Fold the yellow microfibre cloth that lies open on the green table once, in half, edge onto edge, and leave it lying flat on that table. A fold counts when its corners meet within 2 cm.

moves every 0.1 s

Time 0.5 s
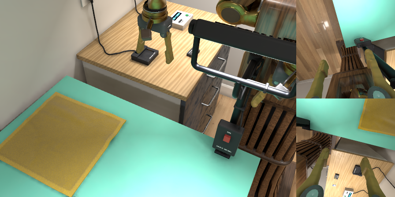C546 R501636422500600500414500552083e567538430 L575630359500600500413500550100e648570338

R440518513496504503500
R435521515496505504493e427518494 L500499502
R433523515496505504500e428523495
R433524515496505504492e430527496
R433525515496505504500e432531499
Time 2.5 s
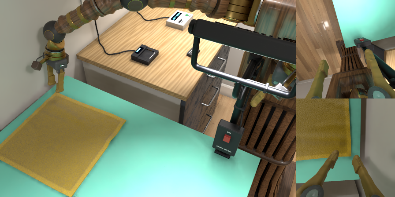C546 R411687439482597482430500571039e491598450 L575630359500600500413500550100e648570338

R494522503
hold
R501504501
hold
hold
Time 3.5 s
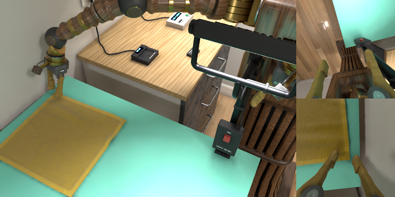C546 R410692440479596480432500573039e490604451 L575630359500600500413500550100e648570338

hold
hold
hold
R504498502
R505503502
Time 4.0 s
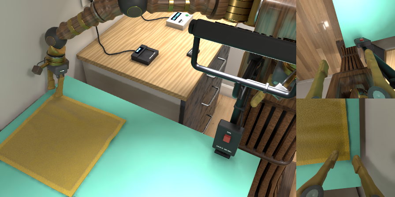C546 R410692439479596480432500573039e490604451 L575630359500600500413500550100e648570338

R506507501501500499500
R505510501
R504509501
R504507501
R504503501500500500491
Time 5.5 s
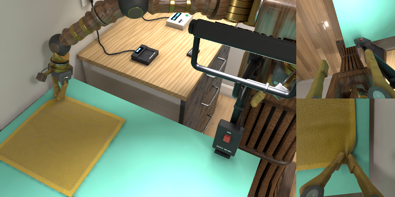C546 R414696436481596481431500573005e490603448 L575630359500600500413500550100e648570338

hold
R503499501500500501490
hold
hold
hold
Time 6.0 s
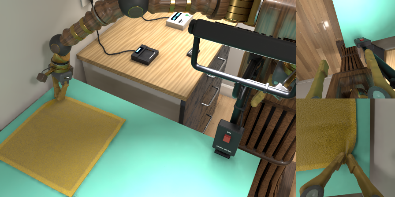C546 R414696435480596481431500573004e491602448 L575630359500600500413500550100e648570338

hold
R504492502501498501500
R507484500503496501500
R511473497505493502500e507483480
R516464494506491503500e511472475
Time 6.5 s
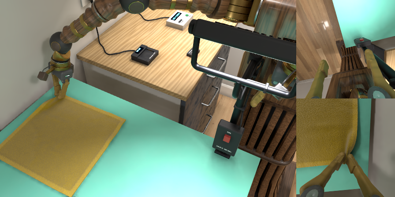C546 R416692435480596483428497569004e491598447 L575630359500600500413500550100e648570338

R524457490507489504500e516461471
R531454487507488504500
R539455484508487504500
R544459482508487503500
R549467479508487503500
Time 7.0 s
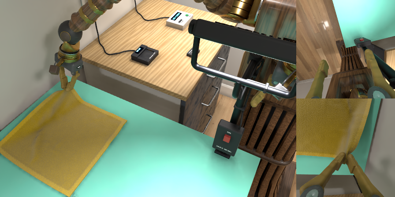C546 R428676428477597489419487556004e500577440 L575630359500600500413500550100e647570338

R553474478508487503500
R556484476508487503500
R557492475508487504500
R557503475509487504500
R555512476508487504500
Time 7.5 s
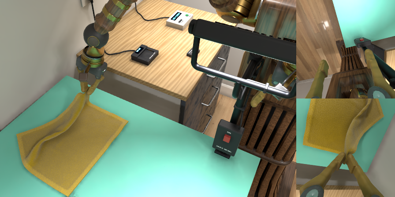C546 R449672418473596495411477540004e514562431 L575630359500600500413500550100e647570338

R553522477508487503500
R549530479508488503500
R541535483508488503500
R534537487507488503500
R525535491506489503500
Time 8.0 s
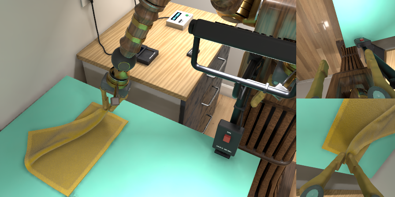C546 R465684410469595501407470522004e520564420 L575630359500600500413500550100e648570338

R518532494506490503500
R512526497505491503500
R508520498504493502500
R505512500503495501500
hold
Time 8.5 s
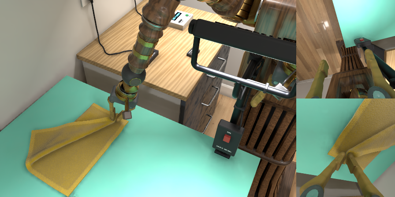C546 R470693408467594504406466511004e520571413 L575630359500600500413500550100e648570338

hold
hold
hold
hold
hold
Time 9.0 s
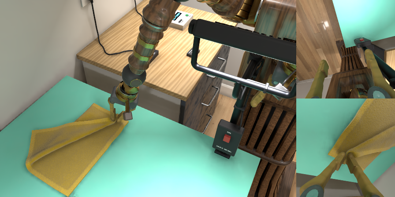C546 R470693408467594504406466510004e520571413 L575630359500600500413500550100e648570338

R499499504
hold
R499499505
R500498504500500501500
R500499503
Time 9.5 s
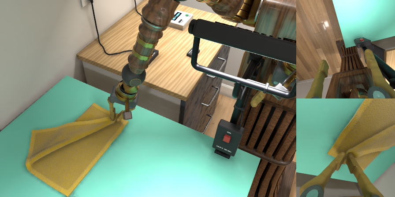C546 R469693409467594504406466510004e519571413 L575630359500600500413500550100e648570338

hold
R500499502
hold
R501497502
R501492501500502500500
R503490500500503500500
R506492499500504500500
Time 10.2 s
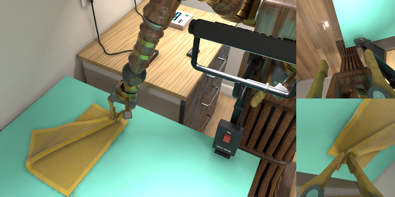C546 R470692409466594504407466512004e521570413 L575630359500600500413500550100e648570338

R508498498500504500500
R507504499500504500500
R505507500500503500500
hold
R501503501
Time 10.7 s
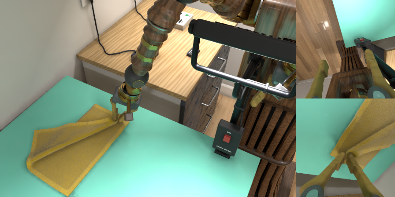C546 R472693408467594506407466516004e523571410 L575630359500600500413500550100e648570338

hold
hold
hold
R500498502500501500526
R501496502
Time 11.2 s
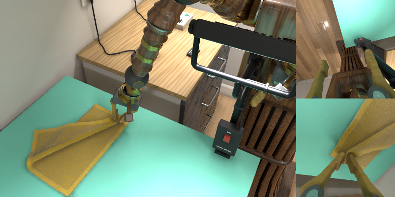C546 R472693407467594506407466516011e523572410 L575630359500600500413500550100e648570338

R501493502
R501489502499501501514
R498481501496504501500
R491474499493509500500
R474469496489514500500e501495504
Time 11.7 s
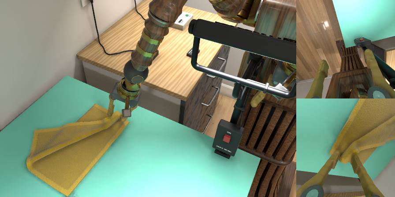C546 R471687407467594504408467523032e524568411 L575630359500600500413500550100e648570338

R457469493486518500504
R442474491485520501500
R433480490484520501500
R430487490484520501500
R428493490484520501503
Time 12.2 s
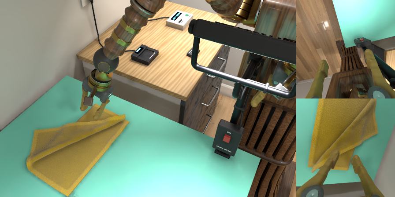C546 R448679402466594494418474551038e518568417 L575630359500600500413500550100e648570338

R428498491484521501500
R428502491484521501500
R429507492483521501500
R431512492483521501500
R439517494484520502500
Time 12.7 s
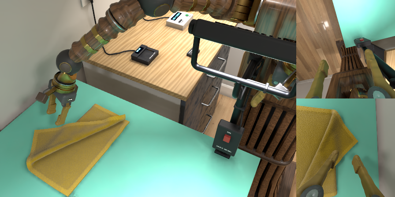C546 R420682398463591484436488576039e505585421 L575630359500600500413500550100e648570338

R449521496485519502500
R466522498487516502500
R479521500489514501500
R491515501492510501500
hold
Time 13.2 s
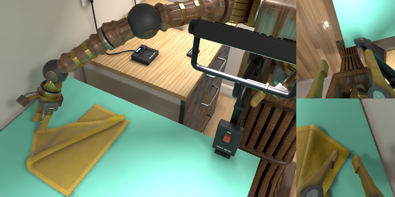C546 R407690396459588478452499588039e498605425 L575630359500600500413500550100e648570338

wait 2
R503498504
hold
R503498504
hold
R503502503499500501500
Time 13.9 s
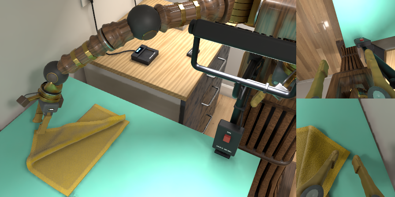C546 R407690396458588478453500588039e498606425 L575630359500600500413500550100e648570338

R503508502499500502500
R503513501
R503513502
R503509502
R504505504
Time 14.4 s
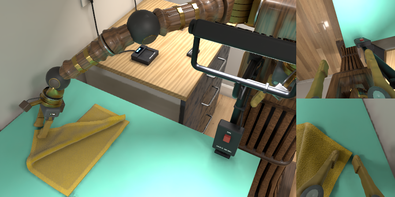C546 R407695395457587477453500588039e497610425 L575630359500600500413500550100e648570338

R504501502499500501491
R505501501
R506501499500500500482
R507500499
R507500499500500500490
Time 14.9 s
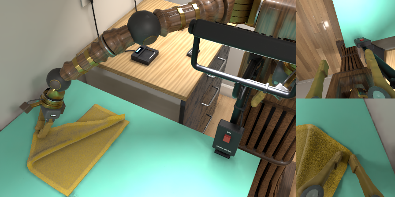C546 R408696394457587477453500588017e498610425 L575630359500600500413500550100e648570338

R508500497
R507499497500500501494
R508499497500500501495
R507499498
R506499500500500500500
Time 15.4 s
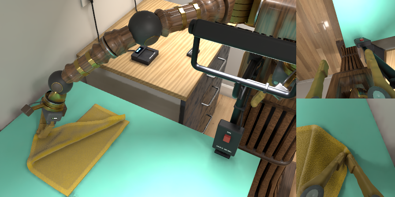C546 R409696391456587477453500588004e499609423 L575630359500600500413500550100e648570338

hold
hold
hold
R505491501
R507483498501499501500
R510471493502499501500e510497482
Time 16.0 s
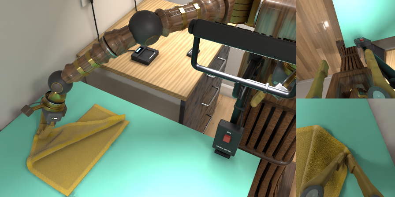C546 R409695391456587477453500588004e499608422 L575630359500600500413500550100e648570338

R514462487503498501500
R519457479503498501500
R525456470503498501500
R530460463503498501500
R534467458504498501500
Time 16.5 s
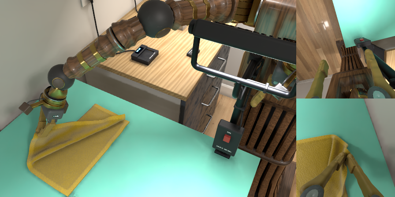C546 R416680381456587479450496587004e507596413 L575630359500600500413500550100e647570338

R537479453504497501500
R538491451504497501500
R538504451503497501500
R537515454503498501500
R533525460503498501500
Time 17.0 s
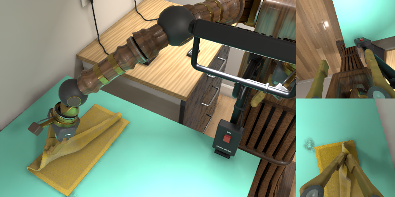C546 R429677362456588482447490584004e519595401 L575630359500600500413500550100e648570338

R528530468503498501500
R522532477503498501500
R516530485502498501500
R512525491501498501500
R508519496501498500500
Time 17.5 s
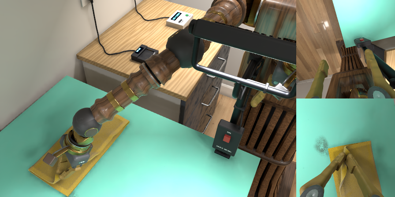C546 R437690351455588485445486582004e523607395 L575630359500600500413500550100e648570338

R506511500
hold
hold
hold
hold
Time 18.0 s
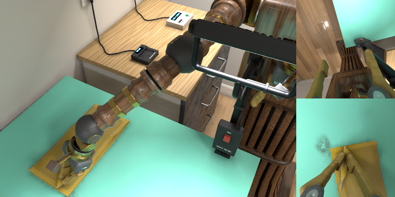C546 R438693350456588485444486582004e523610395 L575630359500600500413500550100e648570338

hold
hold
R503497503
hold
hold
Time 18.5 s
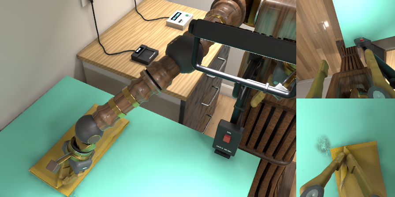C546 R438693349456588485444486582004e523610395 L575630359500600500413500550100e648570338

hold
R503496504500500501527
R503494505
R504491505
R505488506499500500522
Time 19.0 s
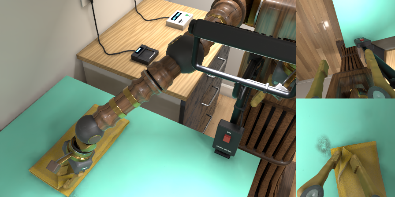C546 R438692350455588486444485582031e524610395 L575630359500600500413500550100e648570338

R508481507500500497500
R510472511500500495516
R515463520502501492500e501482502
R520456530502501491521e504470501
R524453539503501490500
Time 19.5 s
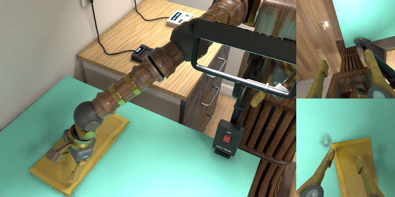C546 R441683354461591487444487582066e526598395 L575630359500600500413500550100e648570338

R526454544503501489521
R527457549503501488500
R528460552504501488518
R528462554504501488500
R528464555504501489500e505471514
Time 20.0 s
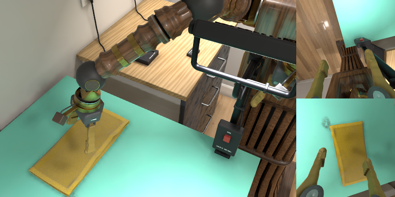C546 R451666371474596491443492582100e531576400 L575630359500600500413500550100e648570338

R528466557504501489500e505474514
R528469557504500489500e504477514
R526474551503500489500e502483512
R522479542503501490500
R515487529
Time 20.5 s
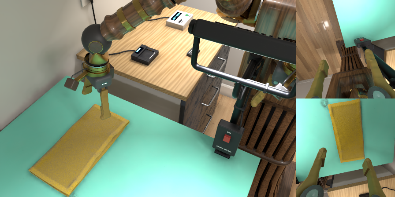C546 R461655391487599495443496582100e535562408 L575630359500600500413500550100e647570338

hold
R504497508501500498500
hold
hold
hold
